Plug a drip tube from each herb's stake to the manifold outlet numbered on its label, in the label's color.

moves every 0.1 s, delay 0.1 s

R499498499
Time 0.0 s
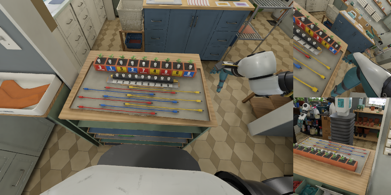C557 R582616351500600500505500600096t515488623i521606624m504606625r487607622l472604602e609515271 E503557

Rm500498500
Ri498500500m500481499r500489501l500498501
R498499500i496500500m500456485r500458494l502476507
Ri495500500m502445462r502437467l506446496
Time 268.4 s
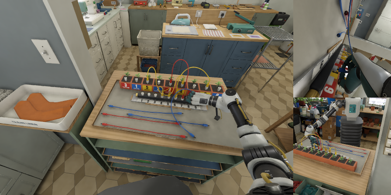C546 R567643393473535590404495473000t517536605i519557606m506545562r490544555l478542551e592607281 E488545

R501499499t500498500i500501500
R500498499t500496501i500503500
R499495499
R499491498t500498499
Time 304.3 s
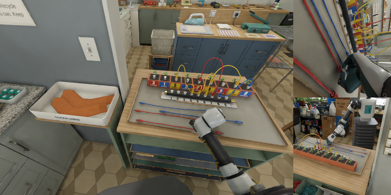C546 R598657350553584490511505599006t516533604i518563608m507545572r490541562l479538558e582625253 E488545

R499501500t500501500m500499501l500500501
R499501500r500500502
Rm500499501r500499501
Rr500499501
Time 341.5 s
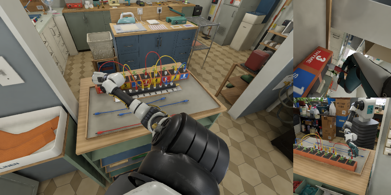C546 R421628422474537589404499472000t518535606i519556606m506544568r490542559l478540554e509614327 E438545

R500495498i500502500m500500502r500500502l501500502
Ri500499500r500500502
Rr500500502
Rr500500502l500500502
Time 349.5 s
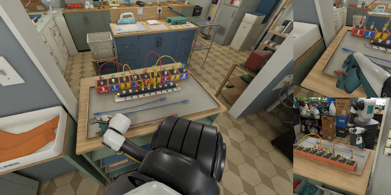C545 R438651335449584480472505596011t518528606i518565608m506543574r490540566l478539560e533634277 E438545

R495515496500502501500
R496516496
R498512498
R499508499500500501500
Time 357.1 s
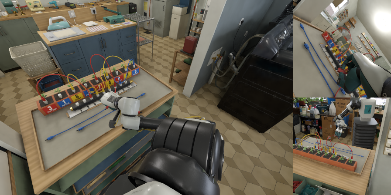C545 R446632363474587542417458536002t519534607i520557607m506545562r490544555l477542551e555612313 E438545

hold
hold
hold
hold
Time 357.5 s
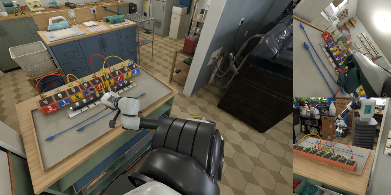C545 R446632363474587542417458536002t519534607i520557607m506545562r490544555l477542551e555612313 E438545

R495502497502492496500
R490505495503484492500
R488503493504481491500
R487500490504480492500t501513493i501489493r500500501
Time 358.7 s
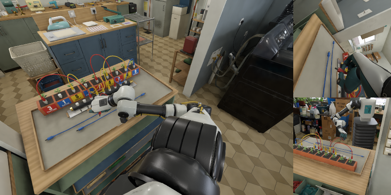C545 R436633353464586537409475467002t519534606i519557607m506545562r490543556l478542551e552604326 E438545

R495499495505483500500t501513493i503488493
R495498497505484500500t501510495i502491495
R497498500505485501500
R498499502506486501500
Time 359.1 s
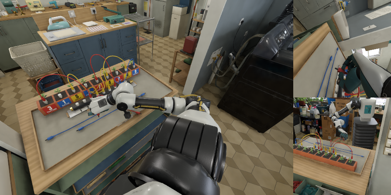C545 R434633351454583533422480441002t519534607i519557607m506545562r490543555l478542550e551599331 E438545

R499499504506487502500
R500499506505488502500
R502499509505490502500
R502498511504491503500
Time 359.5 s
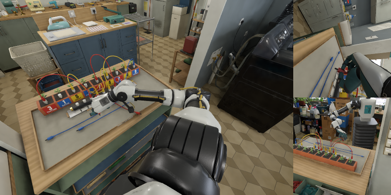C546 R434633354446578530435483426002t519534607i519557607m506545562r490543555l478542550e550592336 E438545

R503498514504492504500
R504498516504494504500
R506499519505496504500
R507499522505497504500
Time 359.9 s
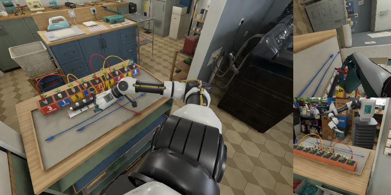C546 R435633361438573529444485419002t519534607i519557607m506545562r490543555l478542550e550585339 E438545

R509498526506499505500
R511498530506501505500
R513499533507502505500
R515499536507504505500
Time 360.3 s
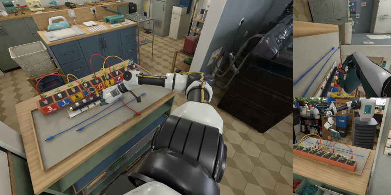C546 R439632374433566535445488417002t519534607i519557607m506545562r490543555l478542550e550578342 E438545

R517499538508506505500
R519499539508507505500t500511494i501490494
R521500539508509504500t500510495
R523501540508511503500i502491495
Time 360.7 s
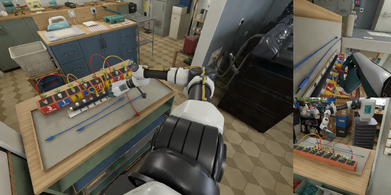C546 R447632392432556548438493422002t519534607i519556607m506545562r490543555l478542550e550573344 E438545

R523501538508511502500t501511494i502490494
R523501537508511502500t501510495i502491495
R523501536507513503500
R523501537507514504500t500510495
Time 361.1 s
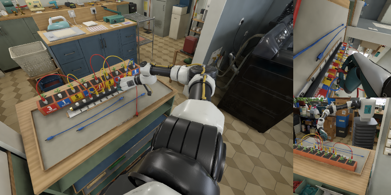C546 R456633407439548563428498431002t519534607i519556607m506545562r490543555l478542550e551571344 E438545

R521501536506513503500
R516503532505511503500
R506506527504509502500t501511494i502490494
R495508521503506501500
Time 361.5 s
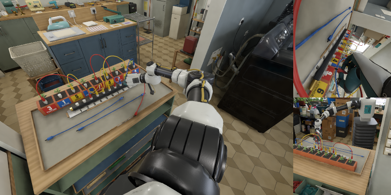C546 R466635426451538578415499447002t518534607i519557607m506545562r490543555l478542550e550576343 E438545

R489507516502503501500t501514493i501487492
R488506511t502516490i499486490
R490505508500501500500t502516491i499486491
R493503506t501512494i501489495
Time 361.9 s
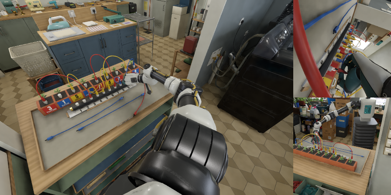C546 R462639433453536581413499450002t518534606i519556607m506545562r490543555l478542550e541589341 E438545

Ri502490495
R499498499
hold
hold
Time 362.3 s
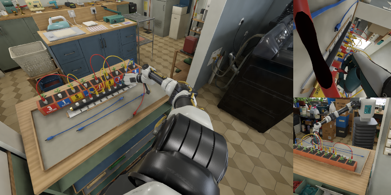C546 R461640434454536581413499451002t518534607i519557608m506545562r490543555l478542550e537591341 E438545

hold
hold
R501497498
R501496497
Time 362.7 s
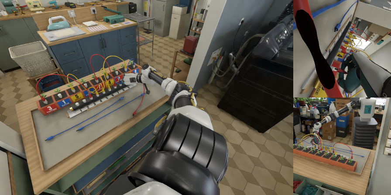C546 R461640434454536581413499451002t518534607i519557608m506545562r490543555l478542550e537592341 E438545

hold
hold
hold
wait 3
R498498501499500499500
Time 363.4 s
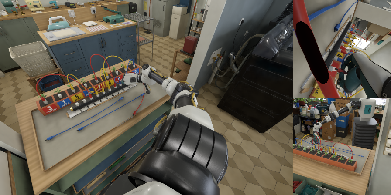C546 R461639434454536581413499451002t518534607i519557608m506545562r490543555l478542550e538591341 E438545

R496499504498500498500
R495499505497500498500
R495499504497500498500
R495499504498500498500
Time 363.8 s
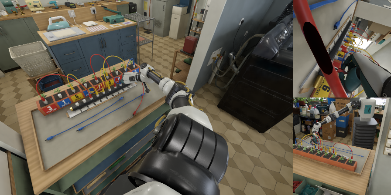C546 R460640436455540580413499451002t518534607i519557608m506545562r490543555l478542550e534592342 E438545

R495498504498500498500
hold
hold
hold
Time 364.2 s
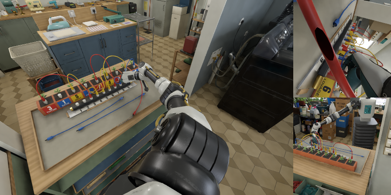C546 R458640438455543578413500450002t518534607i519557608m506545562r490543555l478542550e528593342 E438545

hold
hold
hold
hold
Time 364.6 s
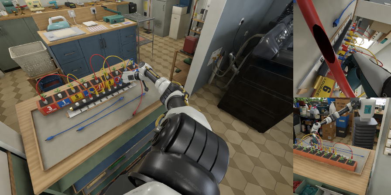C546 R458640438455543578413500451002t518534607i519557608m506545562r490543555l478542550e528593342 E438545

hold
hold
hold
hold
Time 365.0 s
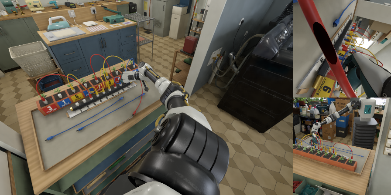C546 R458640438455543579413500451002t518534607i519557608m506545562r490543555l478542550e528593342 E438545

hold
hold
hold
hold
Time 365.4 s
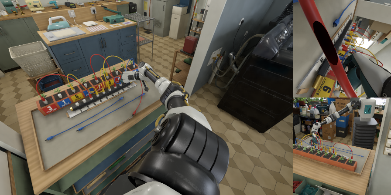C546 R458640438455543579413500451002t518534607i519557608m506545562r490543555l478542550e529593342 E438545

hold
hold
hold
hold
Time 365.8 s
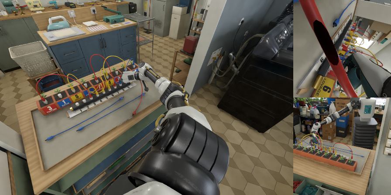C546 R458640438455543579413500451002t518534607i519557608m506545562r490543555l478542550e529593342 E438545

hold
hold
hold
hold
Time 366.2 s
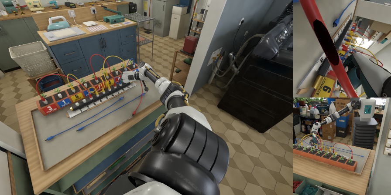C546 R458640438455543579413500451002t518534607i519557608m506545562r490543555l478542550e529593342 E438545

hold
hold
hold
R500498498500500499500
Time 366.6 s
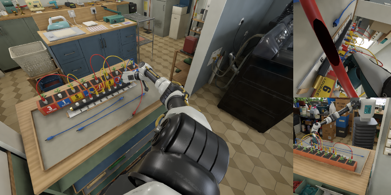C546 R458640438455543579413500451002t518534607i519557608m506545562r490543555l478542550e529593342 E438545

R500498498499500498500
R499498498
R499499498
R500501498
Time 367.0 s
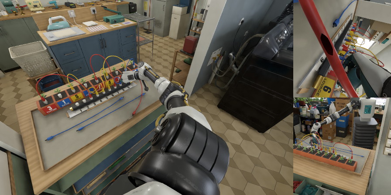C546 R458640438456544578413501450002t518534607i519557608m506545562r490543555l478542550e528593342 E438545

R500502498t501513493i502488494
R500504498t501515492i503486492
R499504498t502518490i503485490
R499503498t502520488i503483488
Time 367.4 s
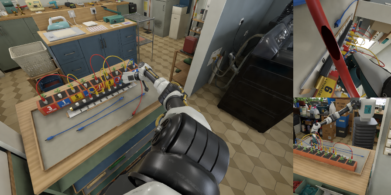C546 R458642438456544578413501450002t518534607i519556608m506545562r490543555l478542550e527593343 E438545

Rt502522487i504481487
Rt503524485i505479485
hold
hold
R498504498
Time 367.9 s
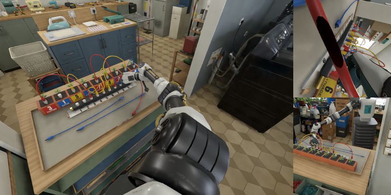C545 R458642439456544578413501450002t518534607i519556608m506545562r490543555l478542550e526593343 E438545

R498506498
R498508498
R498509498
R498510498
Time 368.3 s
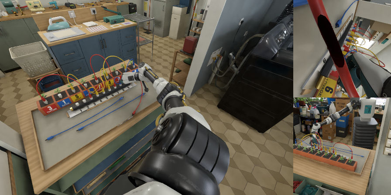C545 R458642439455544578413500450001t518534607i519556608m506545562r490543555l478542550e524593344 E438545

R498509498
hold
hold
R498505498t502521486i504481487m500500501r500500501l501499501
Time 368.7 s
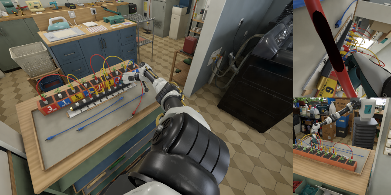C545 R458643439455544578413499450001t518534607i518556608m506545562r490543555l478542550e523593344 E438545

R498501498t501512493i502490494m500499505r500497503l500500503
R498499498t500501499i500502499m500501508r500496506l501498506
R498498498t499497500i499506500m500499509r500498509
R498495498t499497500i499507500l500499503
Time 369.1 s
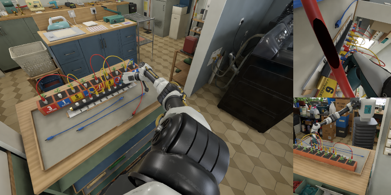C546 R458642438456545578413500450002t518534607i518558607m506545568r490540560l478541555e525593343 E438545

R498492497i499507501m500499504l500500502
R499489497i499506501r500500502
R499489497i499505501m500500502l500500502
R500493498m500500501
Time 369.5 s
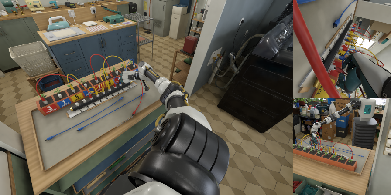C546 R458640438456545578413501450008t517531607i518564608m506543574r490540566l478540558e528593342 E438545

Rl500499501
hold
Ri500500501
Rt500505500i500496501l501499501
Ri500495500
Ri500494500
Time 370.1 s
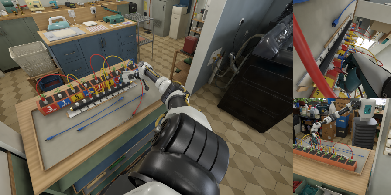C546 R458639438456544578413501450007t517532607i518564609m506543574r490540566l478539559e529592342 E438545

Rt500497499i501494499
Ri501494500
Rt500496500i501494500
Ri500495499
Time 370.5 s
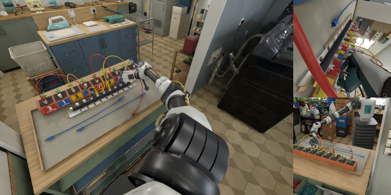C546 R459639438456544578413501450003t517532606i519557608m506543574r490540566l479539560e529592342 E438545

Rt500501500i500498499
Rt501507497i501494496m500500498r500500498l500501498
Rt501510496i502492495m500500497r500500497l501500497
Rt501507497i501493496m500500497l501500497
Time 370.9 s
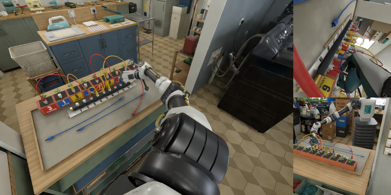C546 R459639438456544578413501451001t517532606i519554608m506543574r490540566l479539559e529592342 E438545

R500502498t501506498m500500497r500500497l501500497
R500507498t501507497i502490494m500500497r500500497
R500510498t501509497i502488493m500500497r500500497l500500498
R502513498t502510496i503487492m500500497r500500497l500500498
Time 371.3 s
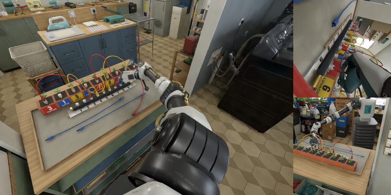C546 R458640439456544578413501451000t517536605i519554609m506543570r490540563l479539556e528593343 E438545

R503517499t503511496i503486491m500500497l500500498
R503519499t503512495i503484489m500500497r500501497l500501498
R502517499t504513494i504483488m500500497l500501498
R503515498i504483489r500501498
